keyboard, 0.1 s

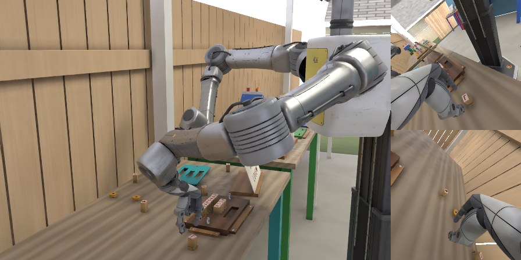R -115 456 1340, -15 97 20, -79 0 -61, 13, tips 15 30 134, 16 72 135, 7 47 80, -11 43 71. L -21 474 959, 0 100 0, -62 0 -79, 25, tips 14 -22 134, 16 -79 135, 7 -47 80, -11 -43 71. Base. Camera 543, 0 21 98, 100 1 0

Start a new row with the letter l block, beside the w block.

R> a20 w22 i1 q7 j1
